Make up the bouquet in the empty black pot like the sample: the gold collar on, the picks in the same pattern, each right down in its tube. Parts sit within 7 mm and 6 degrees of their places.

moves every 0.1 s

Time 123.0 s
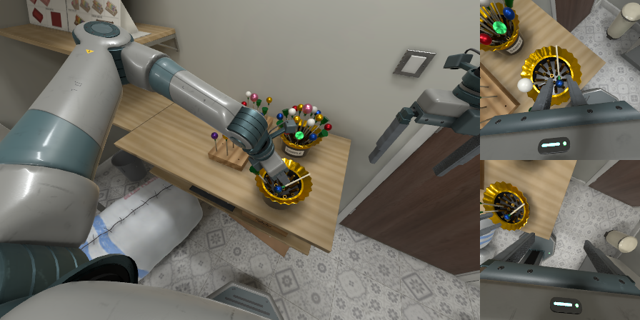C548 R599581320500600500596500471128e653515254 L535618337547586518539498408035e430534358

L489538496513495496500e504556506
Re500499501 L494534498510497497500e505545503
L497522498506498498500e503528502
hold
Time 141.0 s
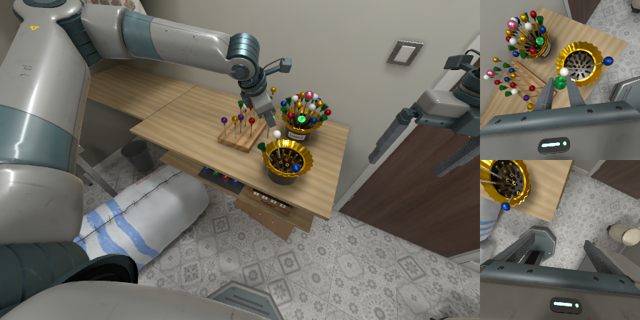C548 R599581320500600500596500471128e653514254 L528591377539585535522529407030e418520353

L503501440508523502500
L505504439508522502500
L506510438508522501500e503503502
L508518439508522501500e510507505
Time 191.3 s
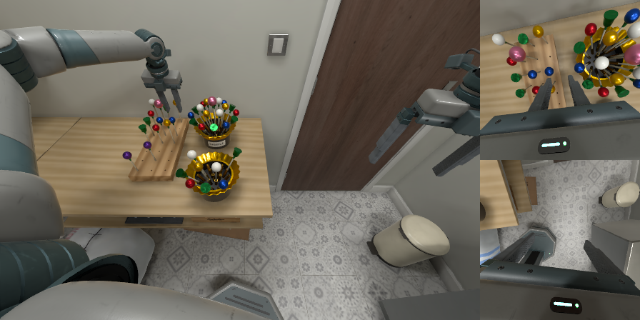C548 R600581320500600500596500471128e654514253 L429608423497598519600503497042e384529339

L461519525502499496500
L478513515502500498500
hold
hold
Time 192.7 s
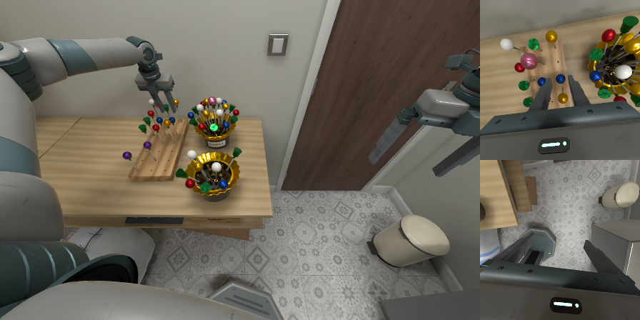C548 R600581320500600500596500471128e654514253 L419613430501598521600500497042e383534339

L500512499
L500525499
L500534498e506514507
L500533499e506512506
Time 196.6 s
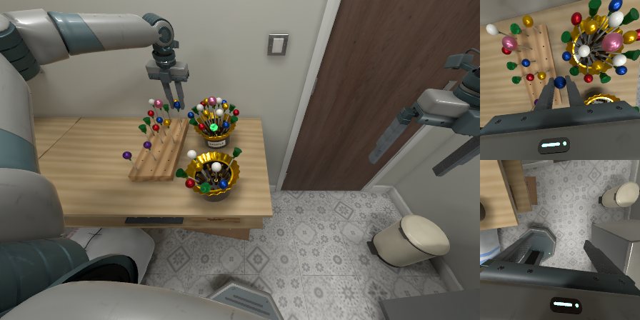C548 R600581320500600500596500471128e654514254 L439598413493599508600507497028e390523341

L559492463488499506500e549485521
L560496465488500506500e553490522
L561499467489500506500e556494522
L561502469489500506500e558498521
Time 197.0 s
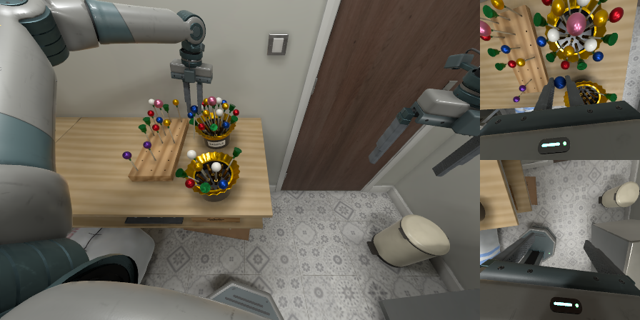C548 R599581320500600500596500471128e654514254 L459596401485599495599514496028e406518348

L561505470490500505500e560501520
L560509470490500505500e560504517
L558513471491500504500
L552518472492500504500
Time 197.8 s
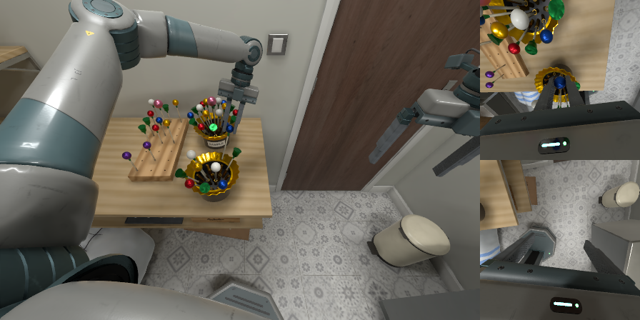C548 R599581320500600500596500471128e653514253 L491607384476594478597523493029e435523356

hold
L498502498
hold
hold
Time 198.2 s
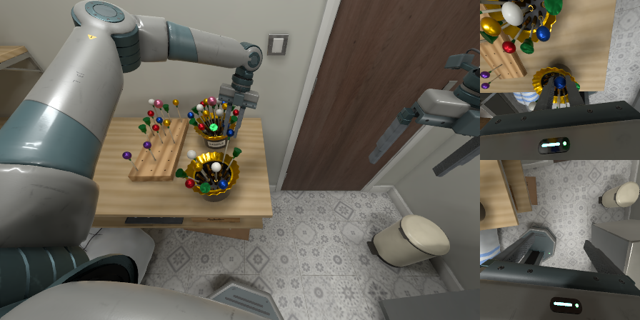C548 R599581320500600500596500471128e653514253 L491610383476595478597523493029e435524356

hold
hold
L497499499
hold
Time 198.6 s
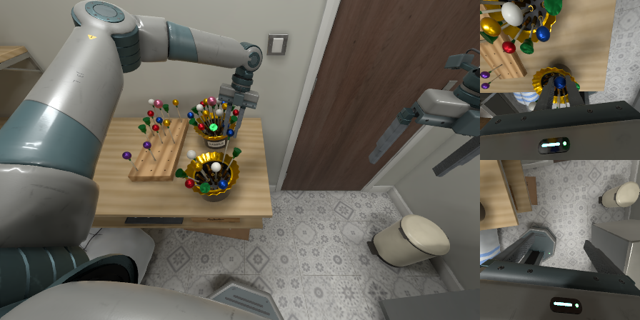C548 R599581320500600500596500471128e653514253 L491610383476595478597523493029e435524356

hold
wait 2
L499501498
L499504497
L497507496
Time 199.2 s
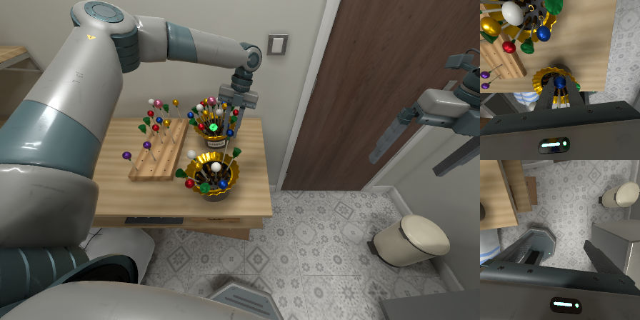C548 R599581320500600500596500471128e653514253 L490610383476595478597523493029e434524356

L496511494e501504501
L494516491
L493520489
L493521489
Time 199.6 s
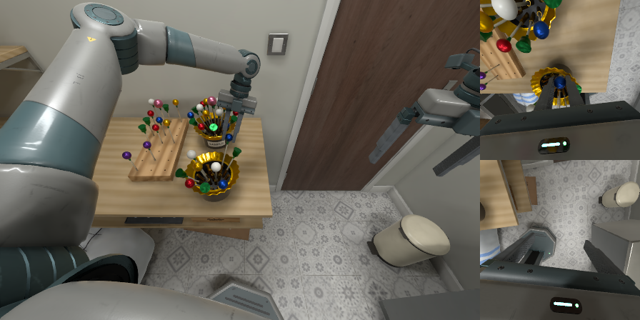C548 R599581320500600500596500471128e653514253 L489615380476595478597523493029e433525357

L493519490
L495512493
hold
L499501498
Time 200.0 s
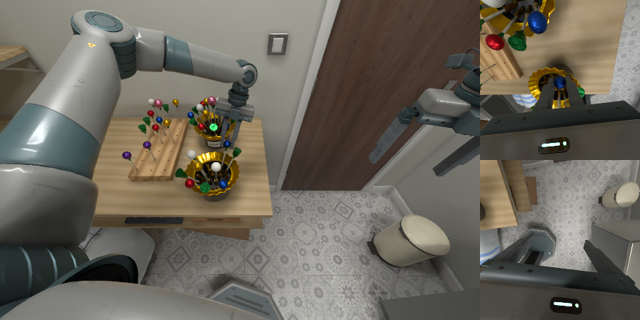C548 R599581320500600500596500471128e653514253 L487620378476595478597523493029e431528357

hold
hold
L499499499
L499499499500500500511
hold
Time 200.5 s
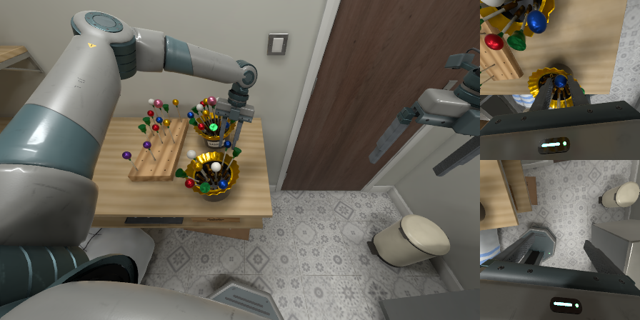C548 R599581320500600500596500471128e653514253 L487620378476595478597523493039e431528357

hold
hold
L501489502
L503470507500501499500
L495457515501502498500e497480495
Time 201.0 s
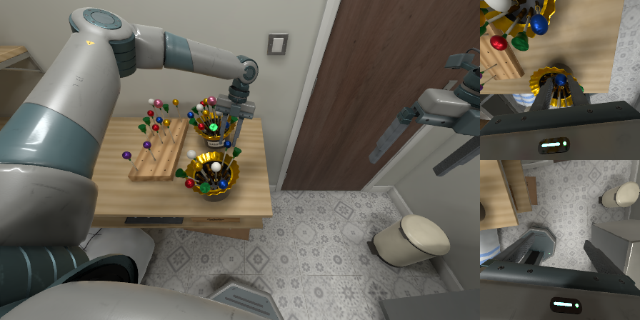C548 R599581320500600500596500471128e653514253 L488615379476595478597522492040e432527357

L476457522503505497500e480480492
L455469527505507495500e460485489
L440481528507509494500e446492486
L433490528508510493500e438499483
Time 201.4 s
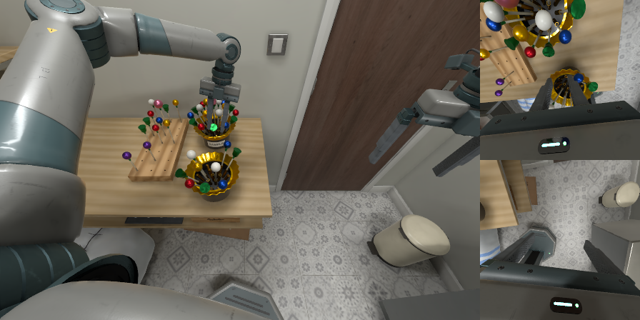C548 R599581320500600500596500471128e653514253 L474606388481597485597517486040e420521353

L432496527509512492500e437504481
L433500527509513492500e436510478
L433502526509513491500e437512475
L433503526510513491503e439514472
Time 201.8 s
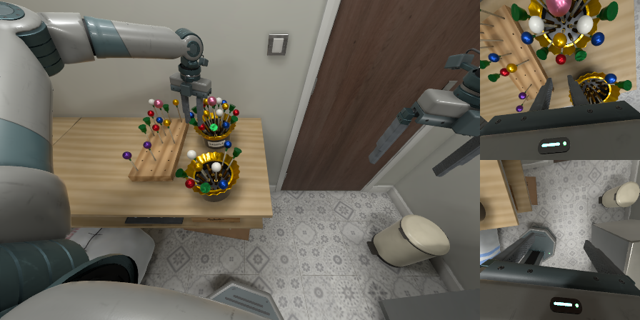C548 R599581320500600500596500471128e654514253 L452606398489599497596509473040e398523346

L433504525510513491500
L433506524510513491500
L434507523510513492500
L434508523509512492500
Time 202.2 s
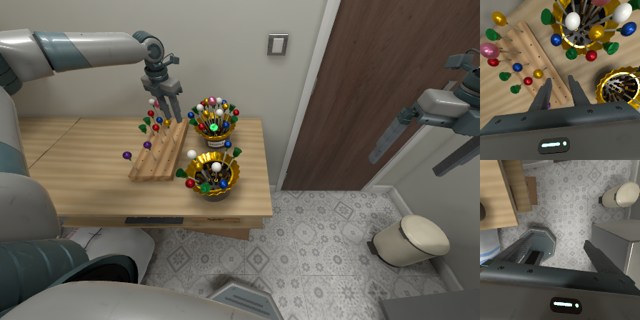C548 R600581320500600500596500471128e654514253 L431608406501600509591503459043e379529335

L435508523509511493500e464521473
L436510522507510494500e472518477
L439512519506508495500e479515482
L452511515505506497500
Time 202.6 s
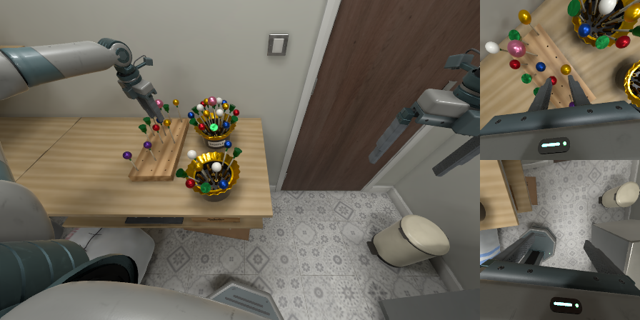C548 R600581320500600500596500471128e654514254 L410612414510598516586500449043e368536327

L471507508
L489502503
hold
hold
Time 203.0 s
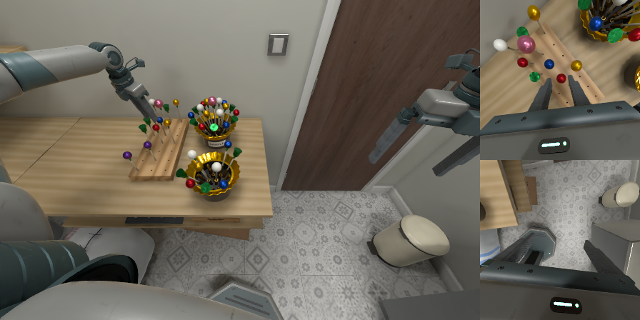C548 R600581320500600500596500471128e654514254 L404613416511598518585500448043e365538325

L501498498500500500500
hold
hold
L501512499
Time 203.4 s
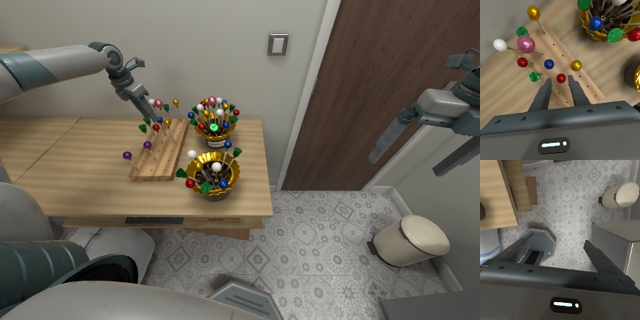C548 R600581320500600500596500471128e654514254 L405613416511598518585500448043e365538325

L501525499
L501534499
L501533499
L501527499
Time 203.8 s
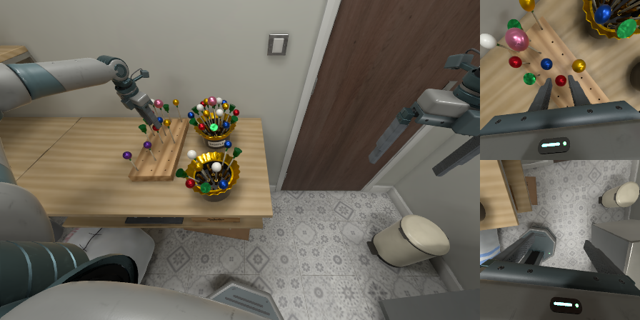C548 R600581320500600500596500471128e654514254 L405624416511598517585500448043e366541326

L500520498
L500511499
hold
L501500499
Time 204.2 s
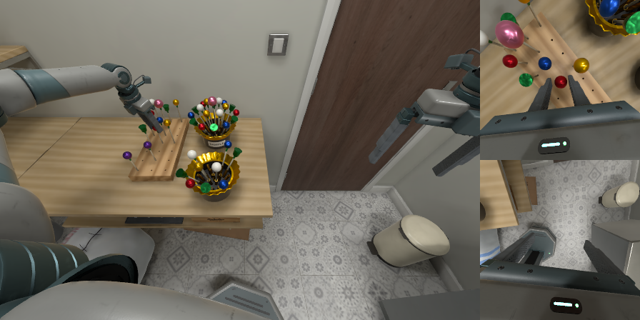C548 R600581320500600500596500471128e654514254 L405628416511598518585500448043e366543326

L501499498500500500497
hold
L500498499500500500497
hold
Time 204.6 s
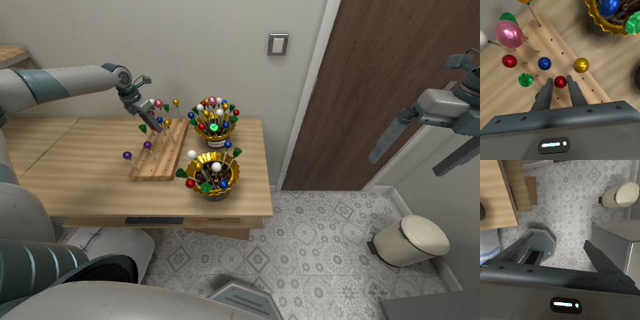C548 R600581320500600500596500471128e654514254 L405628416511598518585500448036e366543326

L501498499500500500497
hold
L501499498500500500497
hold
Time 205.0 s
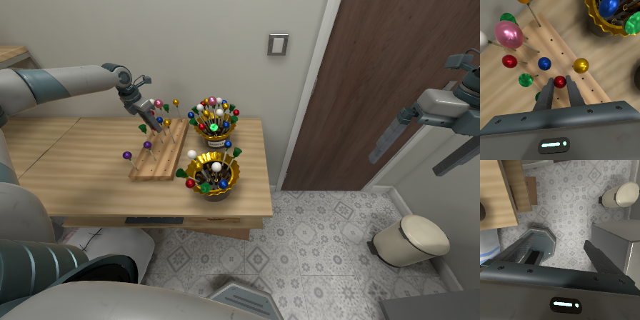C548 R600581320500600500596500471128e654514254 L405628416511598517585500448031e366543326

L500499499501500500497
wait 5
L501498498
hold
hold
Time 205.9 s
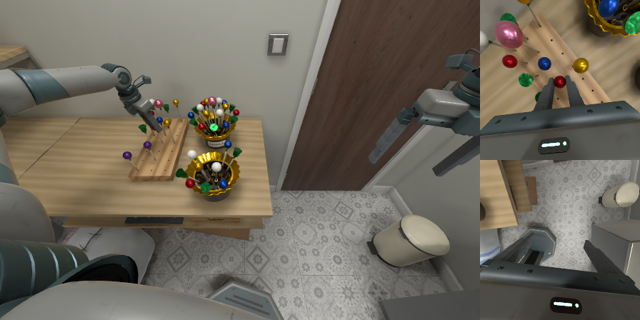C548 R600581320500600500596500471128e654514254 L405628416511598518585500448029e366543326

hold
L501482498e503491503
L502465498
L503446499
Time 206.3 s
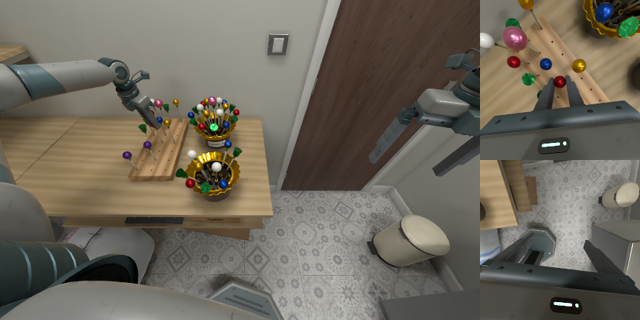C548 R600581320500600500596500471128e654514253 L405622415511598518585500448029e366541325

L503437498500500501500
L504431498499500502500
L504430497499500503500e508473503
L506429498500500503500e510471504
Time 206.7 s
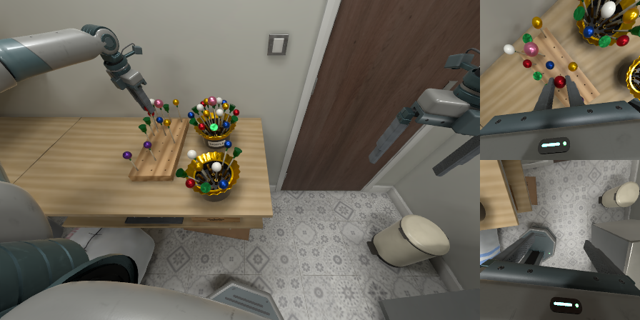C548 R600581320500600500596500471128e654514254 L406600415509598518585502448029e366534324

L507429497500500504500e512469504
L511430495500500504500
L516432492500500505500
L524436488500500505500
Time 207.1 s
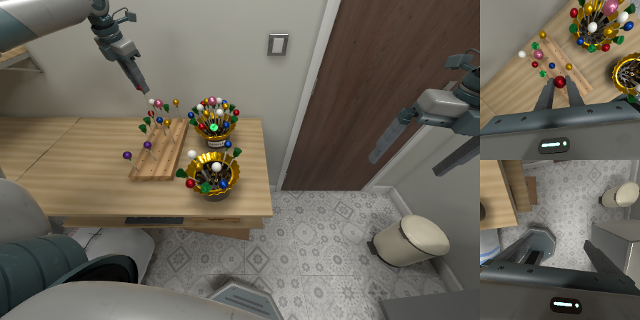C548 R600581320500600500596500471128e654514254 L410577414505598518585506448029e369525325

L530439484500500505500e520468507
L537444480500500505500e522467507
L541448477500500505500e523468507
L546454474499500506500e526469508
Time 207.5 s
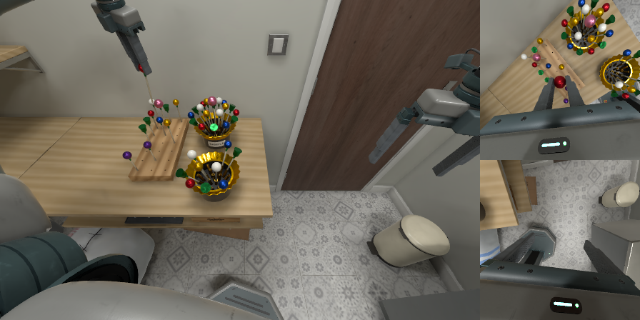C548 R600581320500600500596500471128e654514254 L422559408499598519585511448029e375514326

L550460473499500505500e528469508
L554466471500500505500
L556473470500500505500
L558479468500500506500
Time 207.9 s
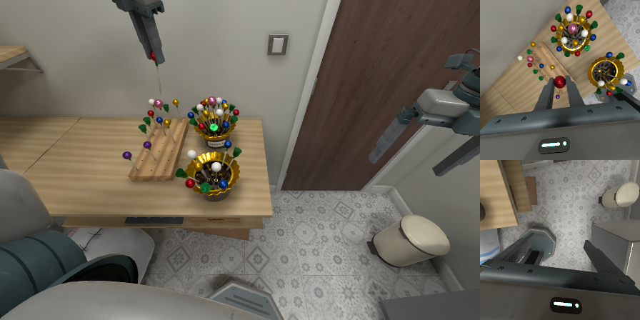C548 R600581320500600500596500471128e654514254 L439548399492598519584516448029e383504328

L558485467500500506500e537474511
L559492467499500505500e539475510
L560497466500500505500
L560504466499500505500
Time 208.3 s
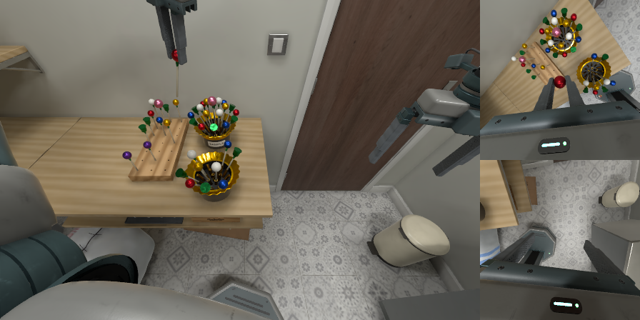C548 R600581320500600500596500471128e654514254 L459545388486597519583522448029e395496331

L559509467500500505500
L558515467499500505500e547486514
L557520468500500505500e549487513
L555524468500500505500e552490513
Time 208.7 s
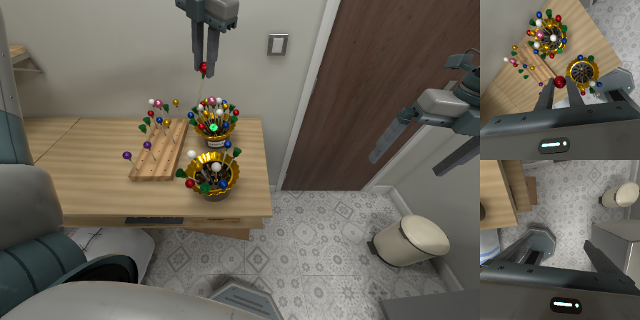C548 R599581320500600500596500471128e653514254 L479550377479596519581528448029e410491335

L554527469500500505500e553495513
L552531470500500504500e555499514
L550535471499500504500e556502513
L548539472499500504500
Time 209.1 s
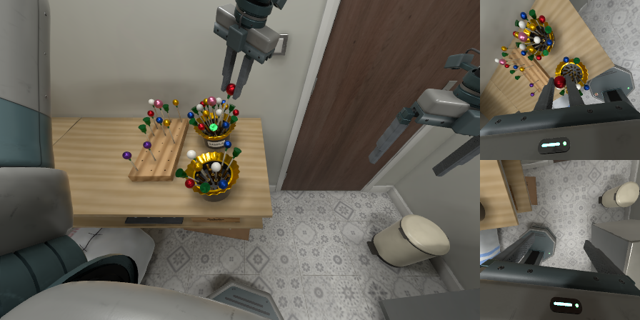C548 R599581320500600500596500471128e653514254 L496561368473595519579532448029e428489339

L546542473499500504500
L544544474500500504500
L540548475500500504500
L532552477500500503500e550521511
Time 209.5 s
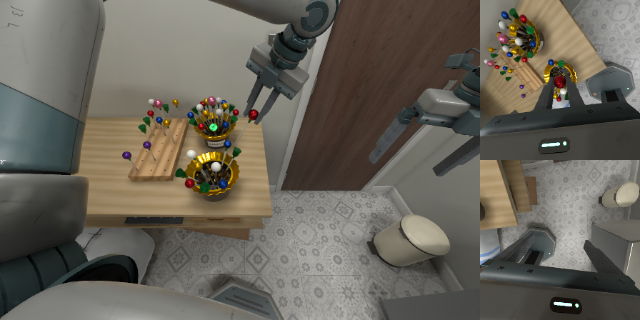C548 R599581320500600500596500471128e653514254 L511576359468593518577537448029e447492343

L521557481500501503500e541524511
L503560487500501503500
L486560493500501503500
L477554498500500502500
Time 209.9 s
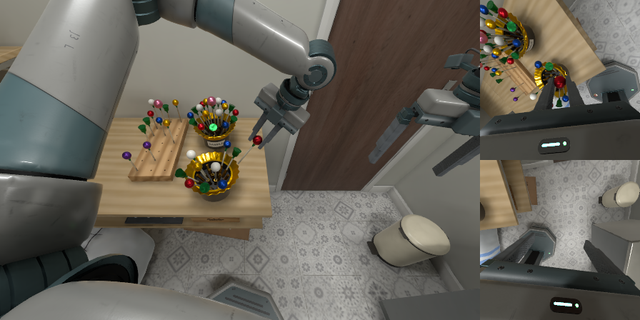C548 R599581320500600500596500471128e653514254 L512596355464591519575540448029e457501347

L476546499
L480535499
L484526499500500500500
L490515499
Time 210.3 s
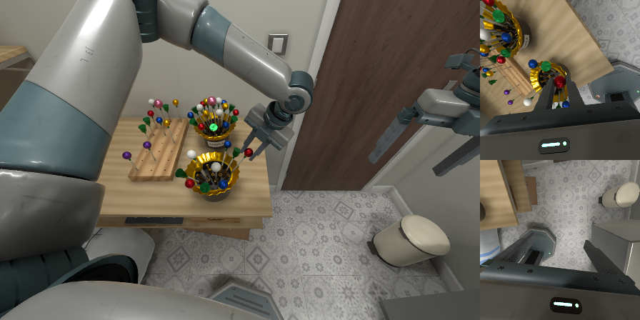C548 R599581320500600500596500471128e653514254 L506608355464591519575541448029e455508351

hold
hold
hold
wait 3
L497500500
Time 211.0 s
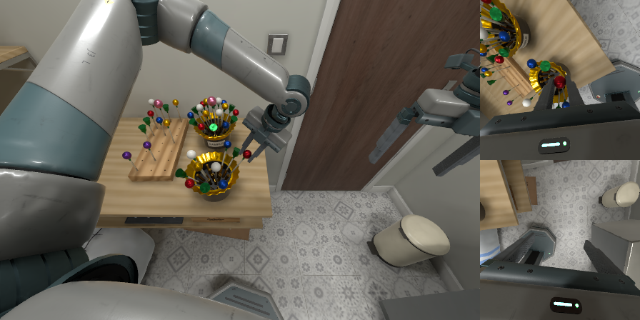C548 R599581320500600500596500471128e653514254 L505610355464591519575541448029e454509351

Le501498499
hold
hold
hold
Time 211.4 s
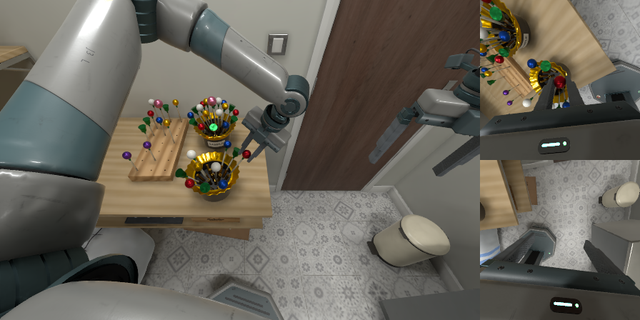C548 R599581320500600500596500471128e653514254 L505610356464591519575541448029e455508351

L498501500
L497504500
L494508500
L492511499
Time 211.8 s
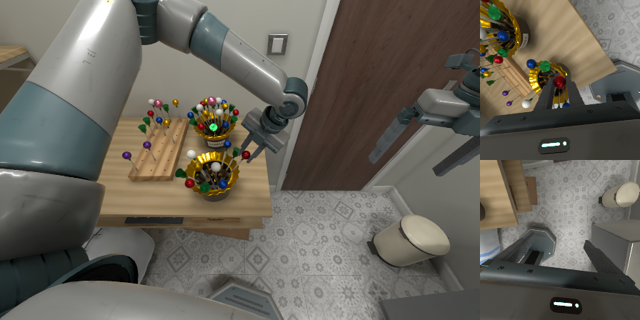C548 R599581320500600500596500471128e653514254 L504612356464591519575541448029e454509351

L489516499
L487520500
L486521500
L488519499
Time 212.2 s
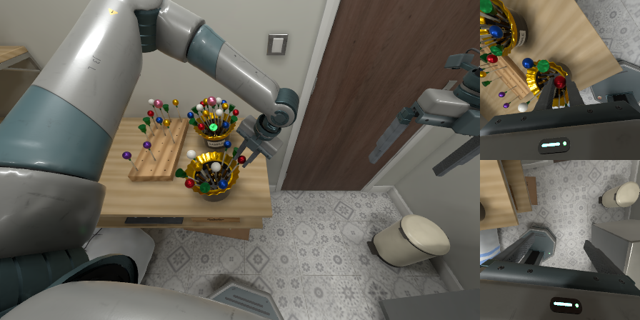C548 R599581320500600500596500471128e653514254 L500618356464591519575541448029e452513353

L491512499
L495506499
hold
hold
hold
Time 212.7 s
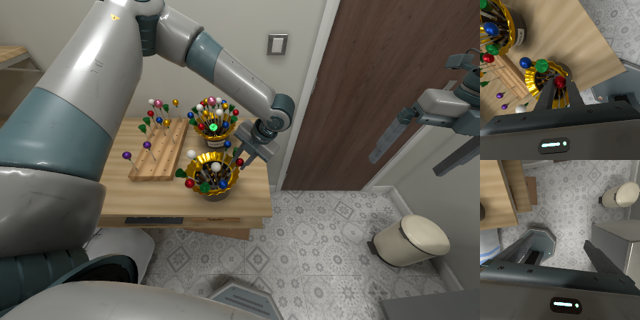C548 R599581320500600500596500471128e653514254 L499621356464591519575541448029e451515354

L499499499500500500511
hold
hold
hold
L500496499
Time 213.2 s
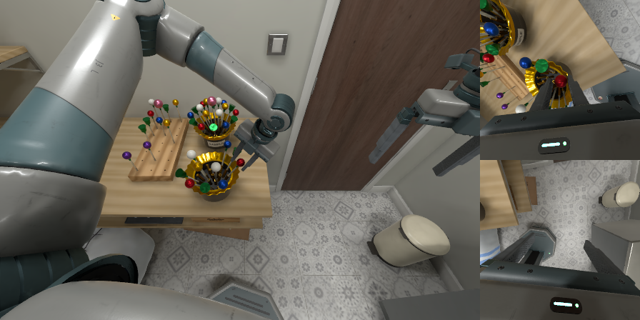C548 R599581320500600500596500471128e653514254 L499620356463591519575541448040e452515354

L505481496
L510463495500500499500
L502450501500500497500
L488448511500500495500e466471489
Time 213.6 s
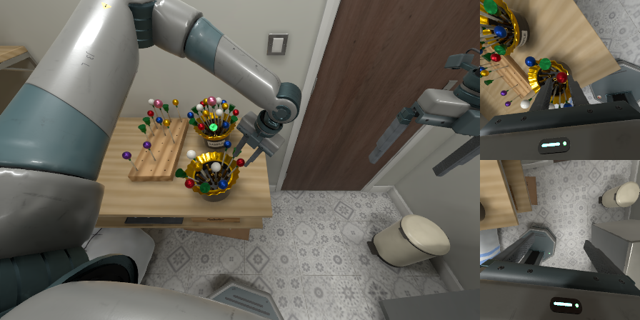C548 R599581320500600500596500471128e653514253 L502611355464592519575540448040e451509352

L468458524500500494500e445479491
L455471533500500493500e433490492
L447485538500500492500e426503493
L445492539500500492500e425510491
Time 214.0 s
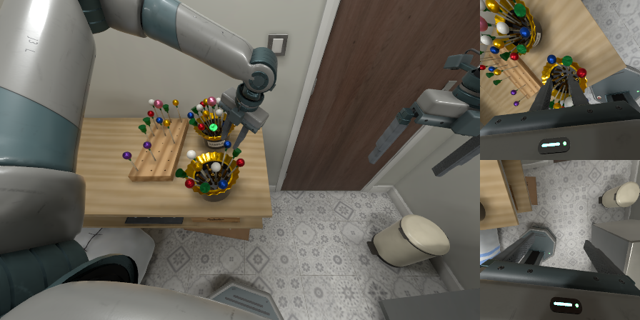C548 R599581320500600500596500472128e653514254 L490600365472594518578534448040e430504349

L445497539500500491500e426514488
L445499538500500491500
L445502538500500490500
L445504538500500490500
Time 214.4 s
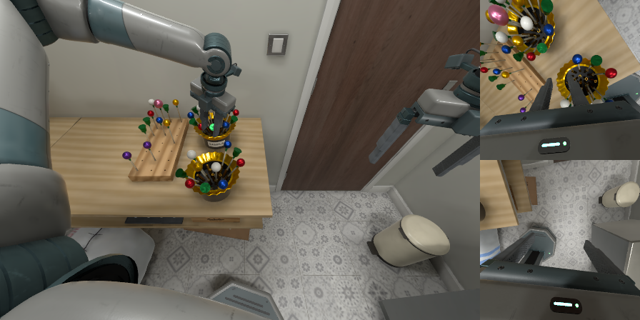C548 R599581320500600500596500471128e653514254 L472600378482597518582525448040e405510344

L444506539501500490500e441526480
L444507539501500490500e448525479
L445507538501500490500
L446508537501500491503
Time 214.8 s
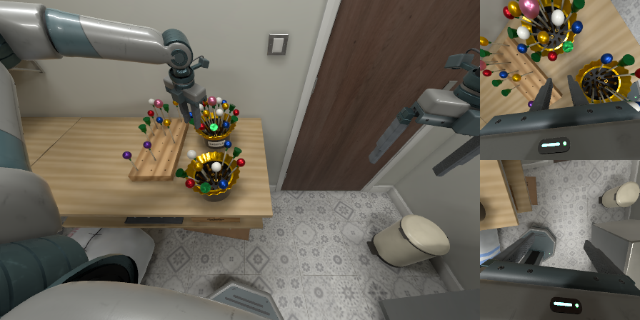C548 R600581320500600500596500471128e654514253 L454602391494598518584514448040e386518337

L446509537501500491500
L445510538501500492500e473523486
L445512538500500492500e479521489
L446512537500500493500e485518492
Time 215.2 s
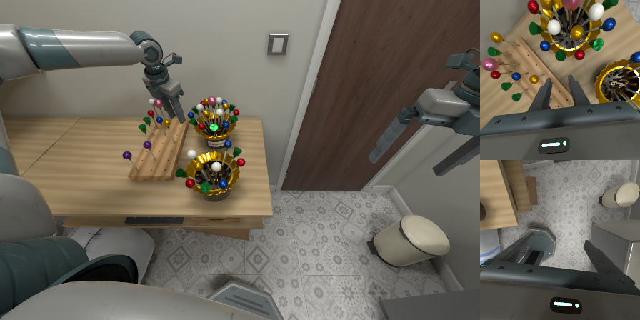C548 R600581320500600500596500471128e654514254 L436605404504598517585506447043e375526331

L448514535501499494500e490518496
L453514531501499495500
L468510521
hold
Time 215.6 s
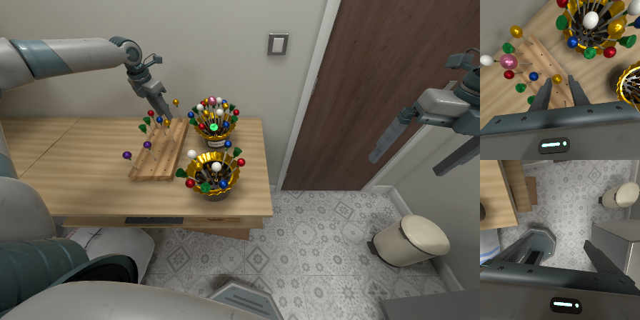C548 R600581320500600500596500471128e654514253 L420610415511598517585500448043e372532330

L496500502
hold
hold
hold
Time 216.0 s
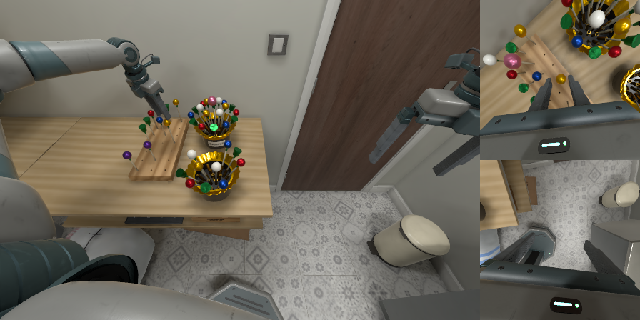C548 R600581320500600500596500471128e654514254 L419611416511598518585500448043e371532330

L500499499
hold
L502499499
hold
hold
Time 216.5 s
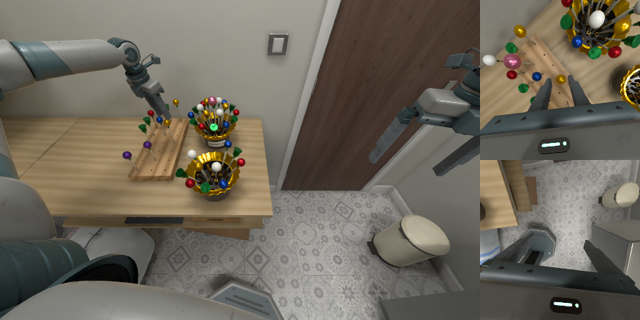C548 R600581320500600500596500471128e654514254 L419611416511598518585500448043e371532330

hold
hold
L500512498
L500525498
L500531498
